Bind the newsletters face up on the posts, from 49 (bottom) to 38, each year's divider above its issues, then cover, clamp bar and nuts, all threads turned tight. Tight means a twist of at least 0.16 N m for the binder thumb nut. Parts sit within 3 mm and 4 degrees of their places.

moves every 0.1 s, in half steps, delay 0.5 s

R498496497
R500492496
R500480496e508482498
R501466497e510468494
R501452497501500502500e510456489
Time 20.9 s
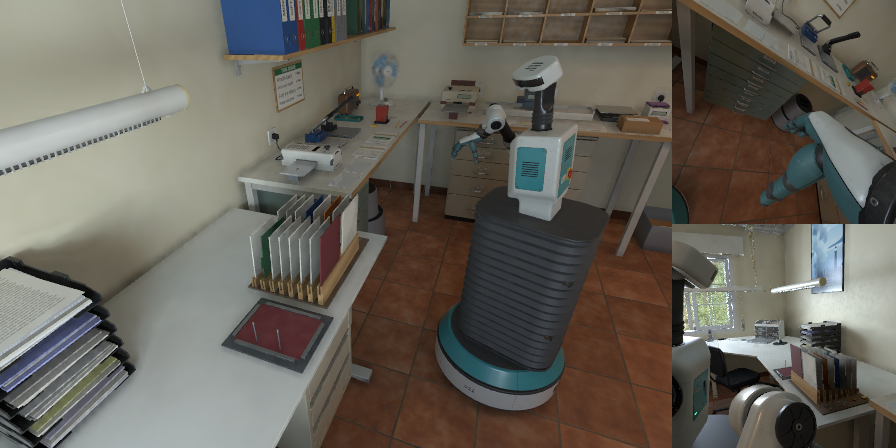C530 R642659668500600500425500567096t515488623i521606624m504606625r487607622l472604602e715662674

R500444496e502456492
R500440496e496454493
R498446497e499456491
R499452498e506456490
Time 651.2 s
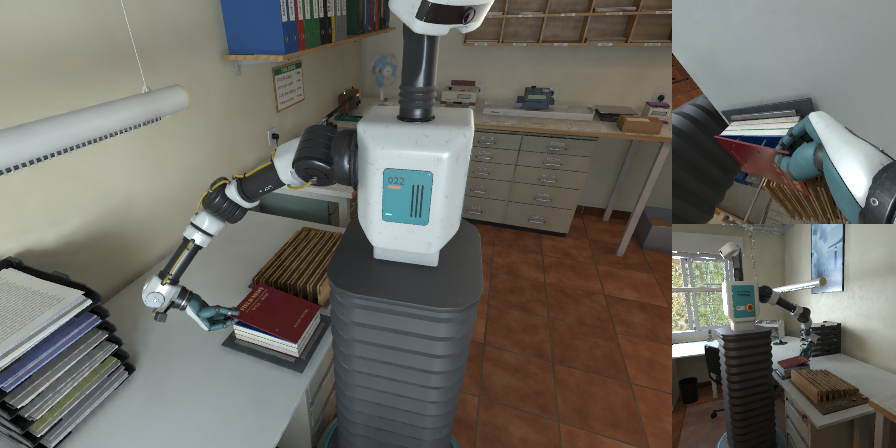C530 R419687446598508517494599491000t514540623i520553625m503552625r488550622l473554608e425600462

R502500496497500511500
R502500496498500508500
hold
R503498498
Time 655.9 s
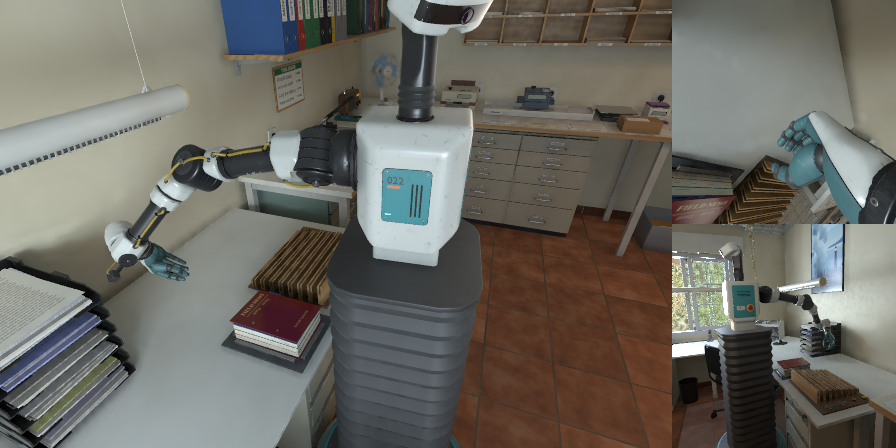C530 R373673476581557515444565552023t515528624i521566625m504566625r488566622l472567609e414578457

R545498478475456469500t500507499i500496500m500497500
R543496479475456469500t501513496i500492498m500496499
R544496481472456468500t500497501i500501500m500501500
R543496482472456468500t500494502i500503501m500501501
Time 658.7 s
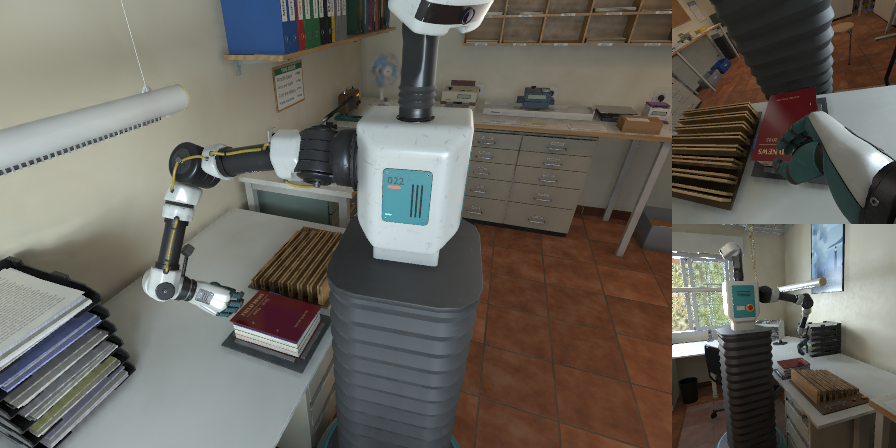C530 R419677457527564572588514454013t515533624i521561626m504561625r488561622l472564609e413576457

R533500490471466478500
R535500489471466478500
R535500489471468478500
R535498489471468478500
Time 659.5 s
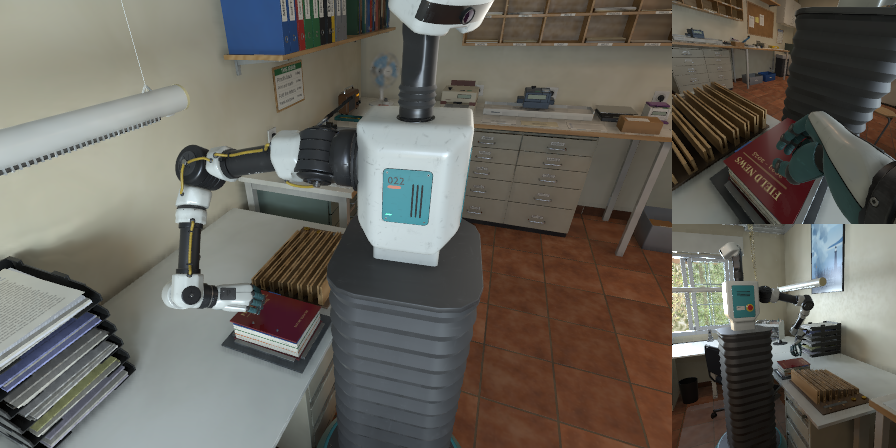C530 R432679453522583551596473502013t515533624i521561626m504561625r488561622l472564609e415579460

R533500485472472480500
R527506486478476483500
R520514491483482487500
R512520493489490493500
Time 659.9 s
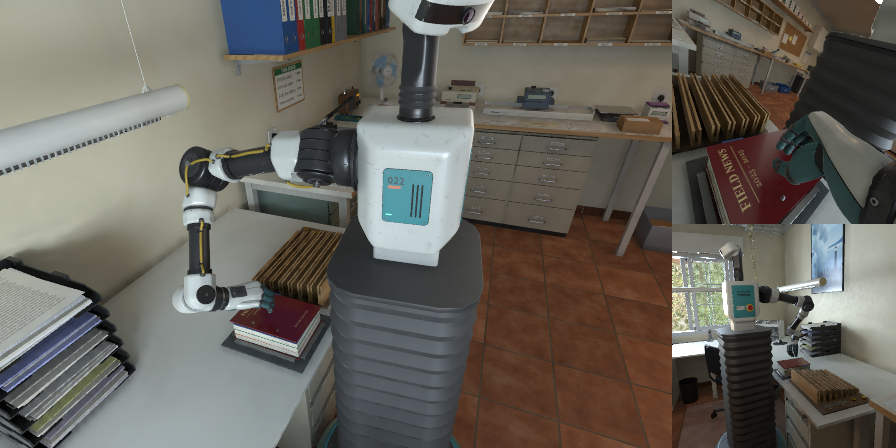C530 R439680450526589539588462529013t515533624i521561626m504561625r488561622l472564609e416580461

R507524496495494496500
R505516497499498498500
hold
hold
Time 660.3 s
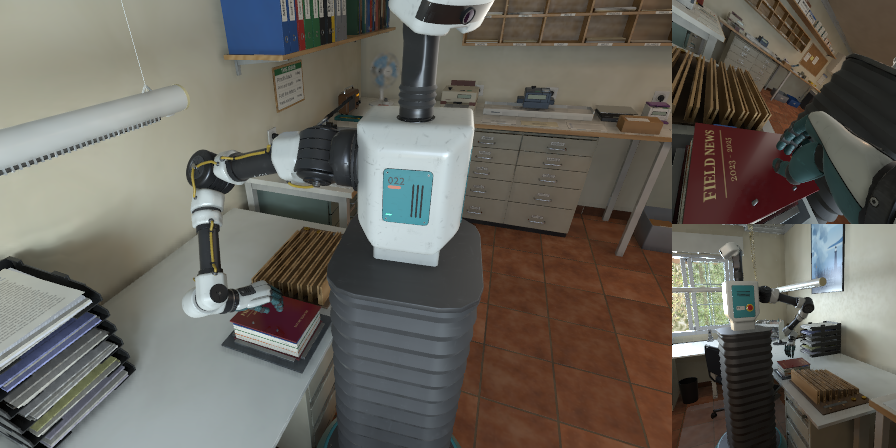C530 R445681447532591528575458551013t515533624i521561626m504561625r488561622l472564609e418583464

hold
hold
R499498498
R497500499
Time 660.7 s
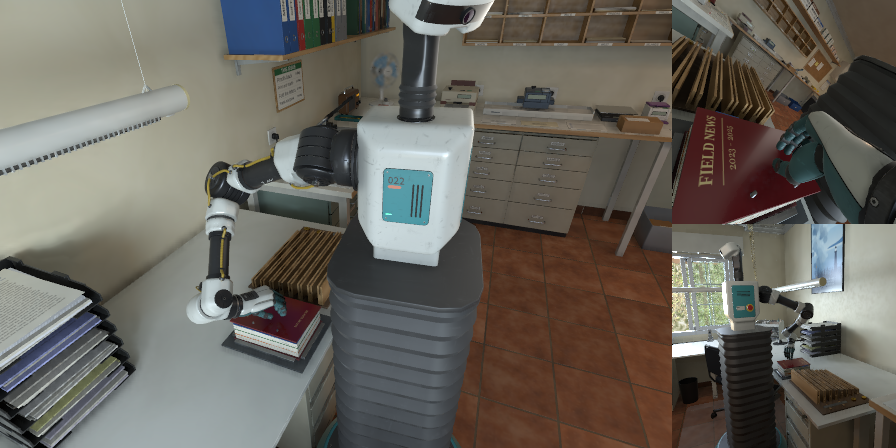C530 R446685447533591526572458556013t515533624i521561626m504561625r488561622l472564609e426594470

R496500498
hold
R501498497
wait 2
R503504498
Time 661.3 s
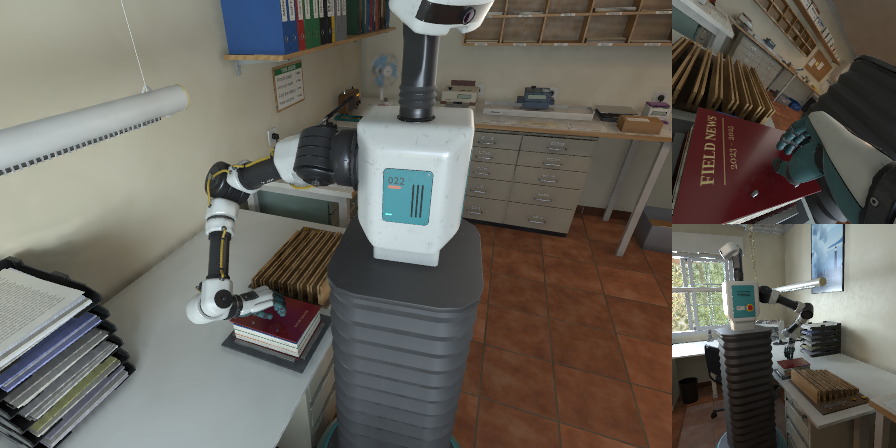C530 R446685447533591526572458556013t515533624i521561626m504561625r488561622l472564609e426594470

R503510498
R507510496
R509504495
R509502495
R507500496
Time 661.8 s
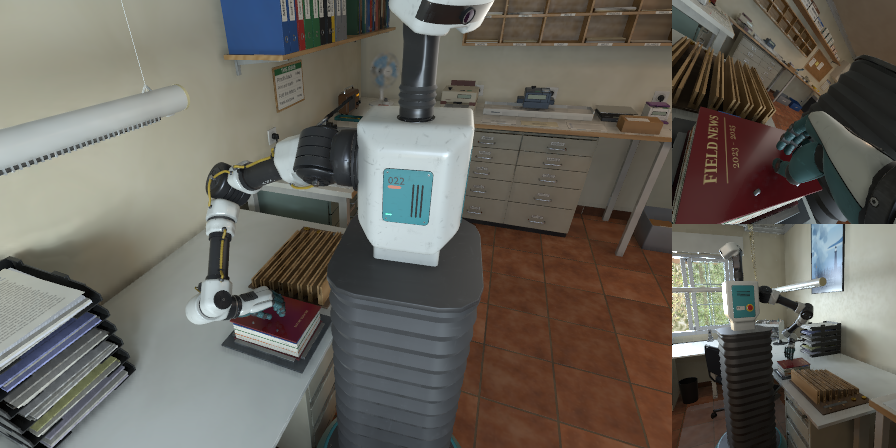C530 R445686447533591526572458556013t515533624i521561626m504561625r488561622l472564609e426594470

R501498497
R496496500
R491496501
R490496503
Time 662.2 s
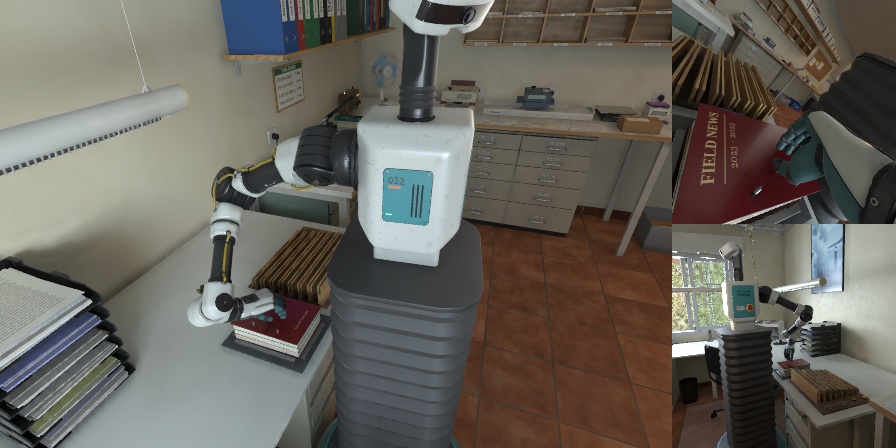C530 R446688447533591526572458556013t515533624i521561626m504561625r488561622l472564609e429598471

R490498503
R492498502
hold
R501496497
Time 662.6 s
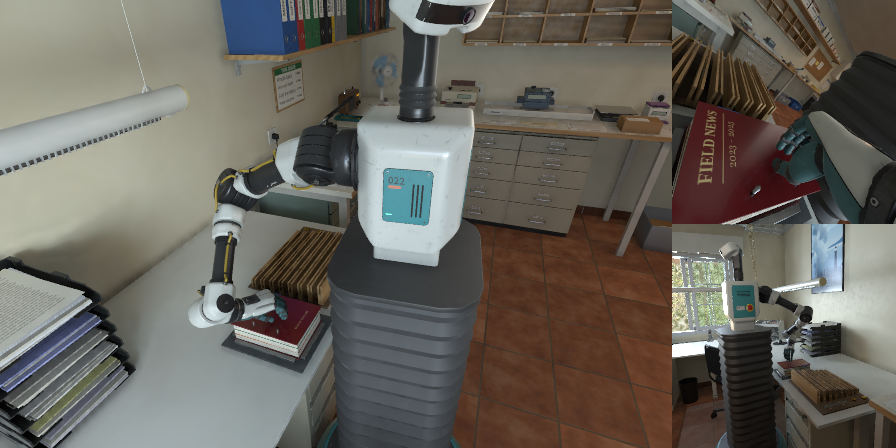C530 R446688446533591526572458556013t515533624i521561626m504561625r488561622l472564609e429599471

R505494497
R509490495
R509488495
R509486495
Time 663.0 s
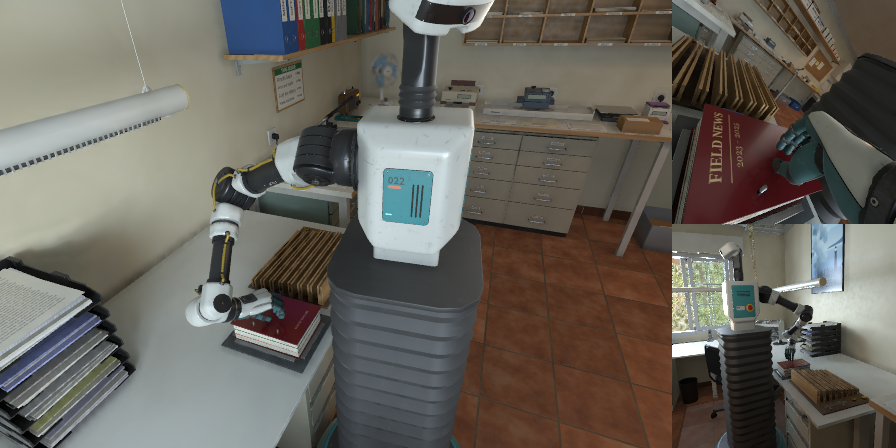C530 R444688447533591526572458556013t515533624i521561626m504561625r488561622l472564609e429598470

R505488497
R503488498
hold
hold
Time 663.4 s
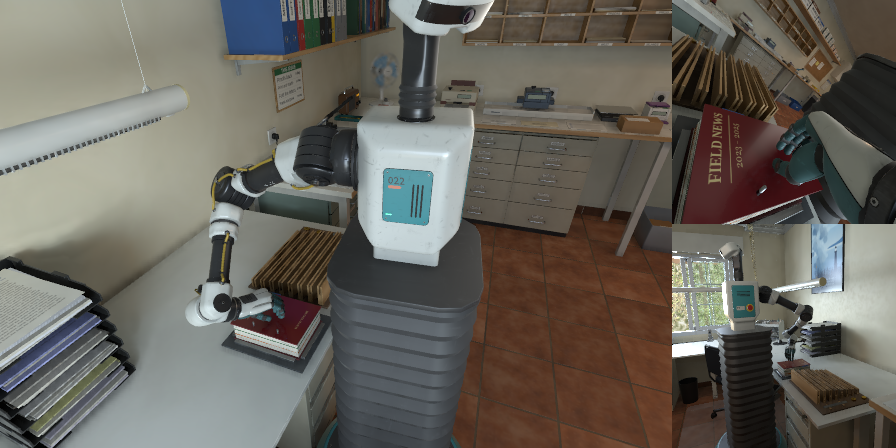C530 R445687447533591526572458556013t515533624i521561626m504561625r488561622l472564609e428597470

hold
R500490500
R499484498
R496474498
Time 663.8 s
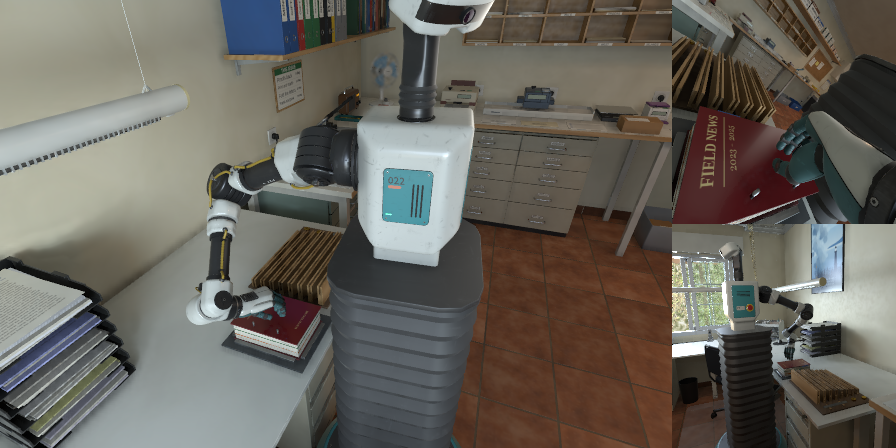C530 R446686447533591526572458556013t515533624i521561626m504561625r488561622l472564609e426595470

R497470495500498500500
R492464486499492503500
R486462476501488506500
R476464463502482511500
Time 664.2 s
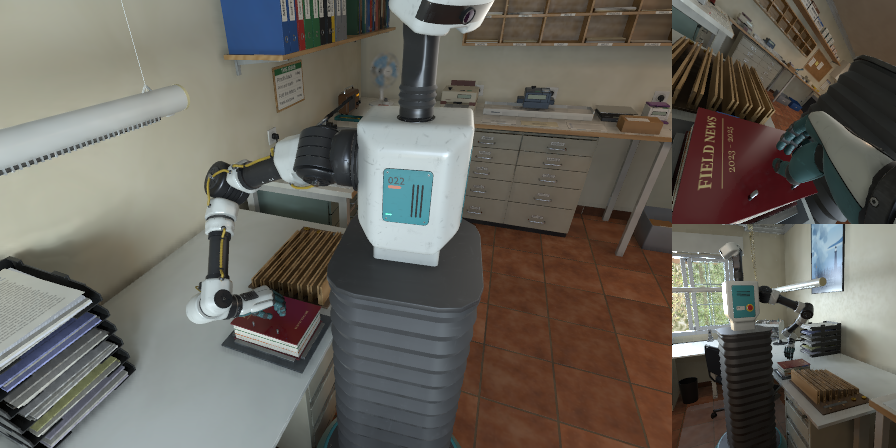C530 R446685447533591526572458556013t515533624i521561626m504561625r488561622l472564609e425593469

R471470459501480513500
R473480462501482513500
R478486471502486511500
R488492484
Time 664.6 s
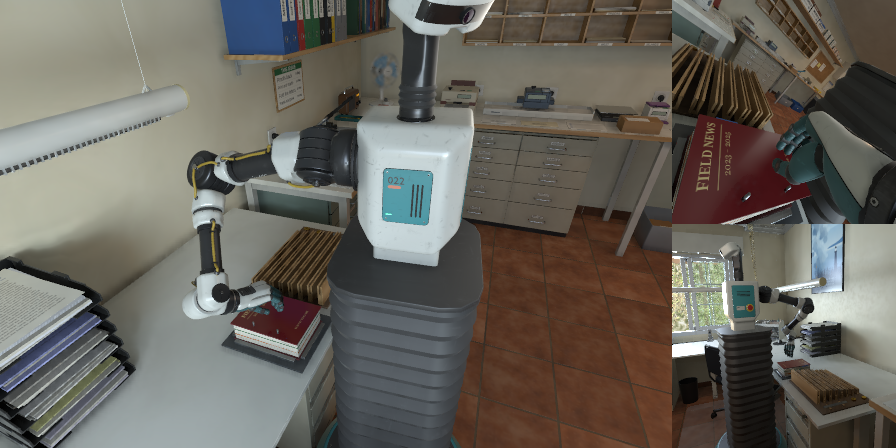C530 R444679446531591526570459558013t515533624i521561626m504561625r488561622l472564609e419584464

R496494493499498503500
hold
hold
hold
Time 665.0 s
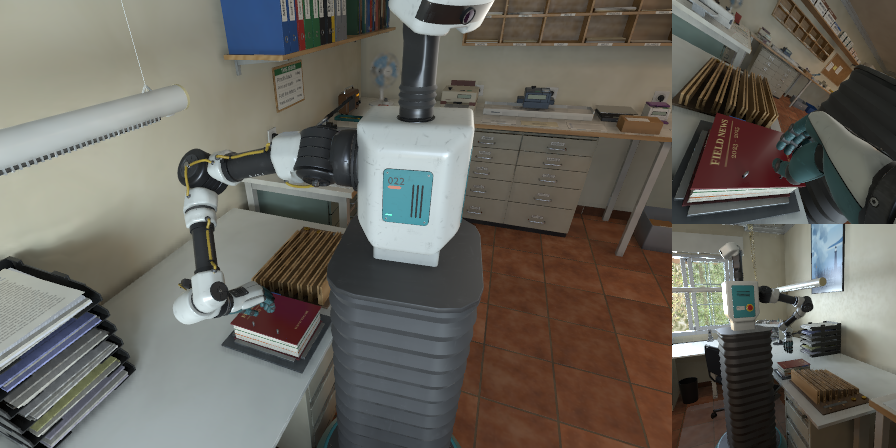C530 R438674439520593531566464566013t515533624i521561626m504561625r488561622l472564609e416582460

Rt500498501i500502501
Rt499489502i501513502m500507501r500496497l501498500
Rt499474502i502529502m501522503r501483483l504488494
Rt500464500i502535500m502533502r502477464l508475477
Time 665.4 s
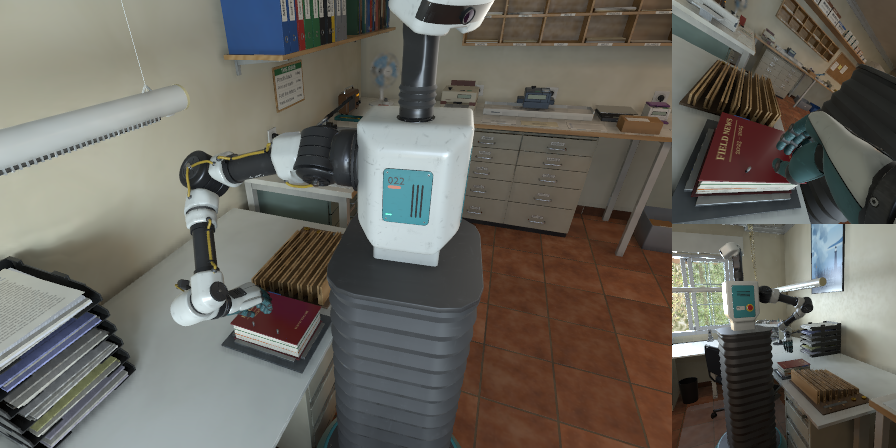C530 R437674438518593531565465567013t515533624i521561626m504561625r488561622l472564609e416583460

Rt501466497i502530497m502532500r502485454l506477462
Ri501517496m502524497l502490462
Rm501513497r500502484
Rt500497499r500500495l500502491
Rr500501495l500500495
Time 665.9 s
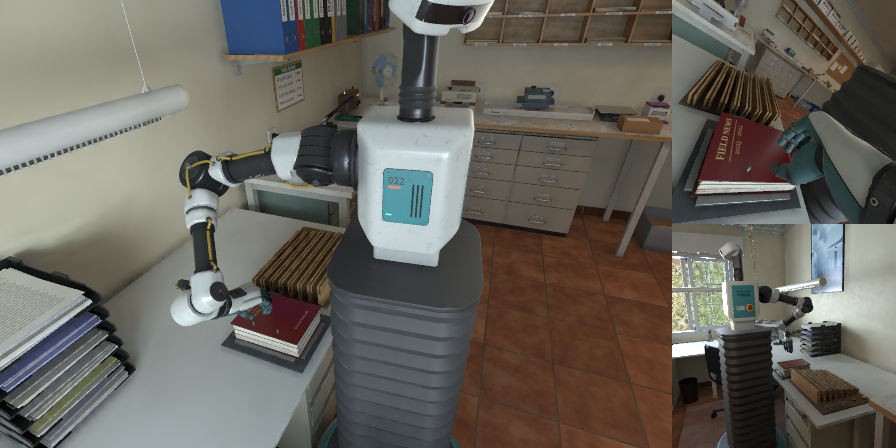C530 R437674437518593531565465567036t515522626i522575628m504570627r488554616l474560608e416583460

Rt500516501i500491500m500489500
R501494497m500488500r500501498
R502492499t500514500i500491499m500488500
Rt499512500i501492499m500488500
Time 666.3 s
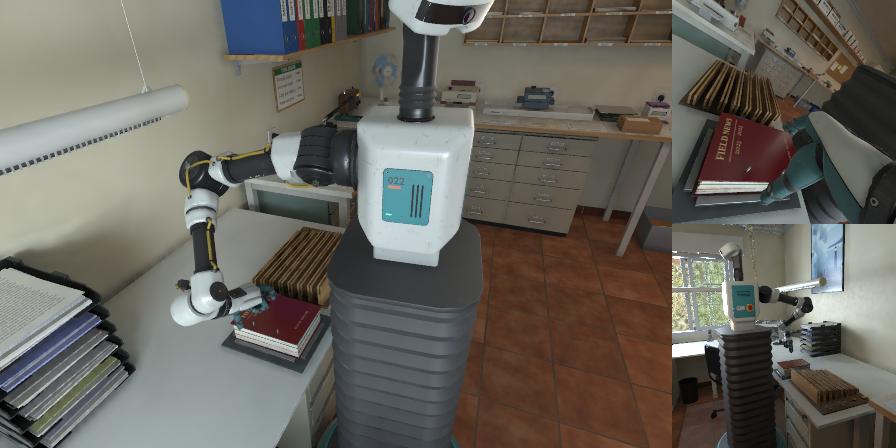C530 R437674437518593531565465567096t516489623i523602625m506604626r490539571l478539565e416583460

Rt499514500i501489500m500488500
Rt500514500i500488500m500488500
Rt500511500i500488500m500488500
Rt500509500i500488500m500488500
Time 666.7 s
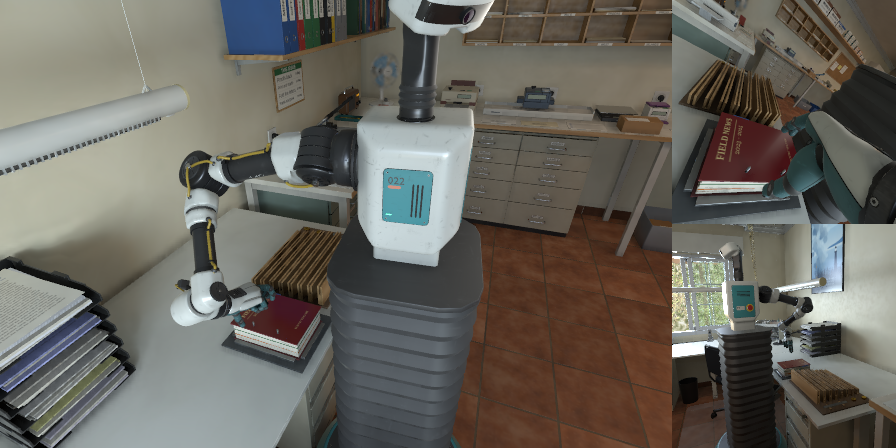C530 R437674437518593531566465567080t516500625i523594626m506597625r490540566l478539560e416583460

Rt500507500i500489500m500488500 B499500500
Rt501505499i499497499m500497499r500500499l501500499 B494502501
Rt500499500i500497500m500498500r500500501l501500500 B487505502
Rt500505499i500496499m500496499r500500499l501500499 B478509502
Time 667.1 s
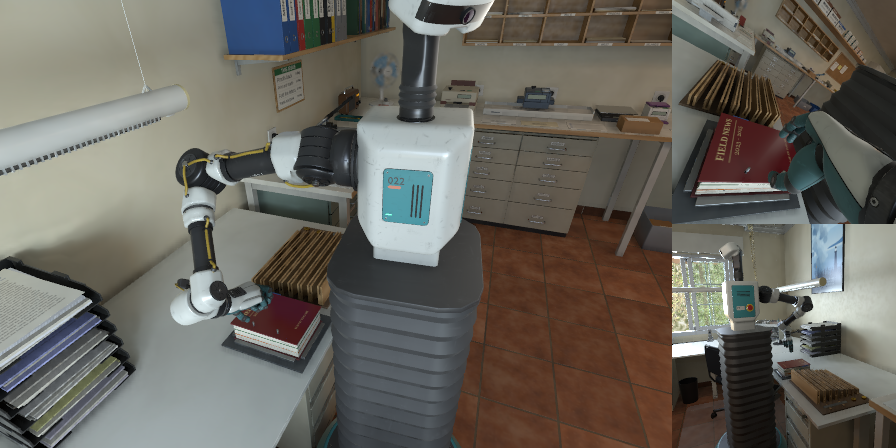C530 R437673438518594531565465567052t515516624i524582626m506583625r490540566l478539560e415581458

Rt501517495i499489498m500490497r500501498l500500498 B470512503
Rt500502500i500499500m500499500r500501500l500499500 B462515504
Rt501508498i500496499m500496499r500500499l500500499 B456517505
Rt499491503i501505502m500504502r500500502l500500501 B450520505
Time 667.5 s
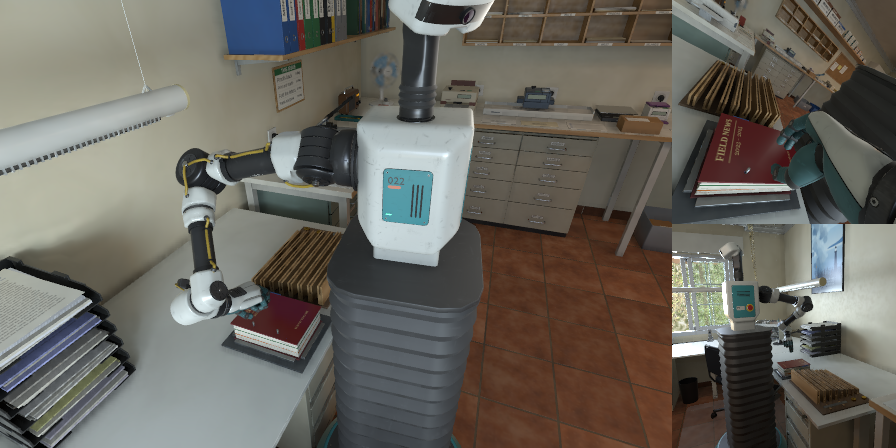C530 R437673438518593531565465567029t515525624i524569625m506569625r490540566l478539560e415581459

Ri500503501 B445521506
R502496499i500504501r500500501 B440523506
B437524507
B433526507
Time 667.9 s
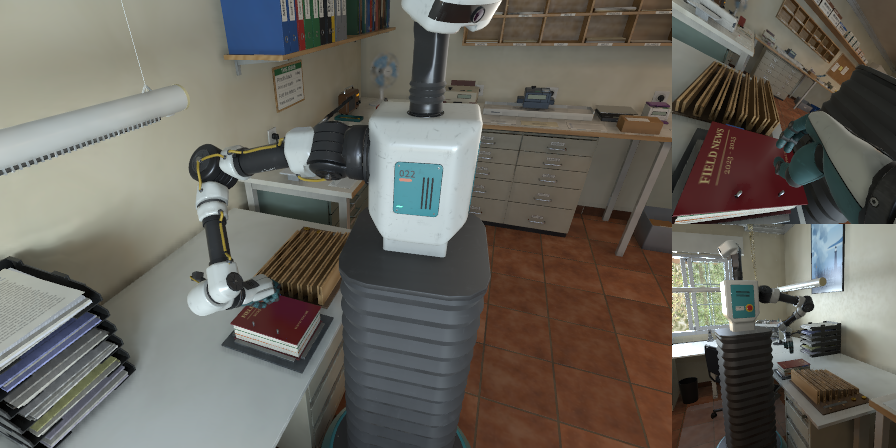C530 R445673447518593531565465568012t516535622i523562624m506563623r490541565l479539558e423581468

B432526507
B431527507
B432527507
B433526507
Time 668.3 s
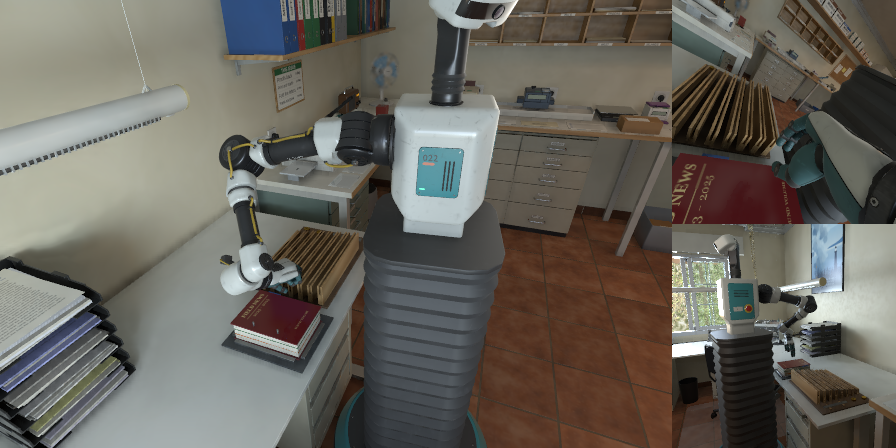C530 R459673465517593531564465569024t515527624i524567625m506567625r490541566l479539559e436581486

B436524507
B440523507
B444522506
B450520505
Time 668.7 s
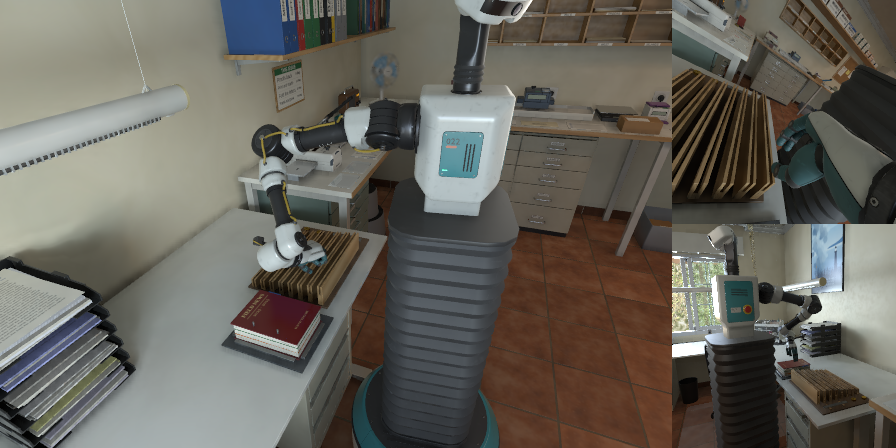C530 R476673488516594531562466570026t514527625i524567625m506567625r490540566l479539559e453581508

B455518505
B462515504
B470512503
B477509503
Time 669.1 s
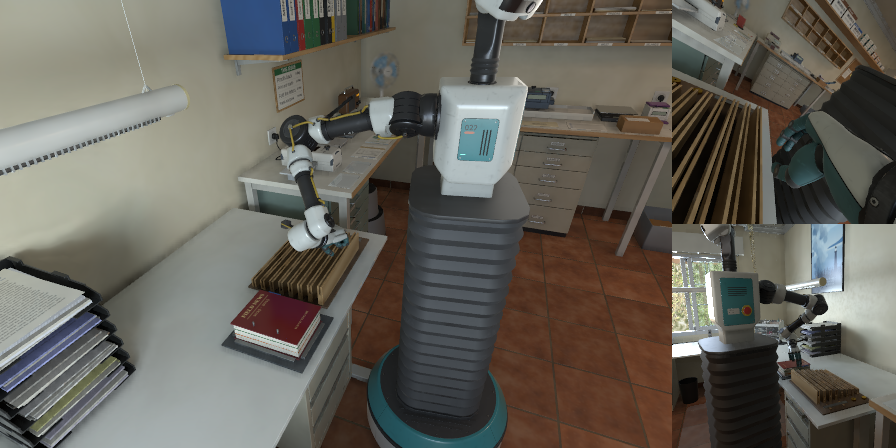C530 R492673510516594532561466572026t514527625i524567625m506567625r490540566l479539559e469581530

B485505502
B493502501
B494500500
B485499501
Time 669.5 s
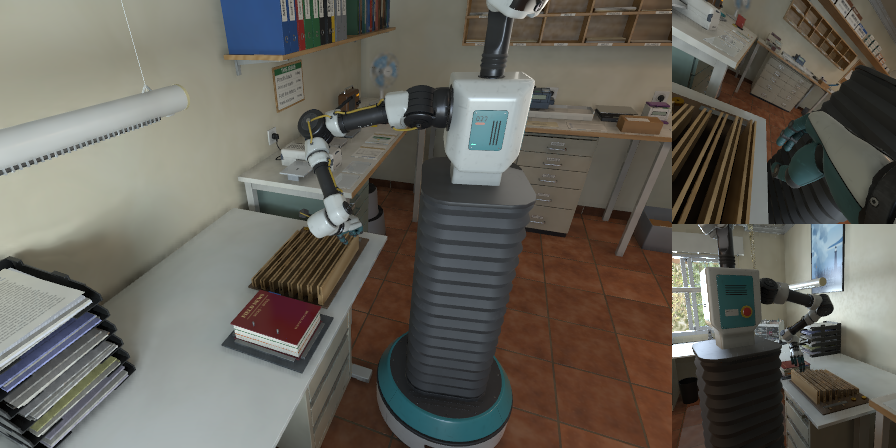C530 R503673526515594532560466572026t514527625i524567625m506567625r490540566l479539559e480581545

B472498503
B459497504
B448496505
B441495505
